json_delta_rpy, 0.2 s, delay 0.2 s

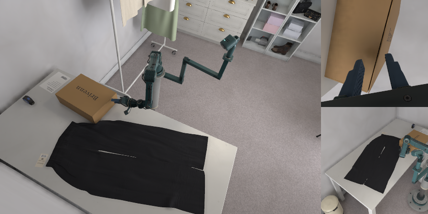R 397 -141 863, 14 -95 -27, 44 -19 88, 36. Camera 1076 474 2021, -56 -20 -81, -43 90 7

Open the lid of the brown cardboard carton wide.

{"arm": {"position": {"x": -1.0, "y": -19.6, "z": -1.0}}}
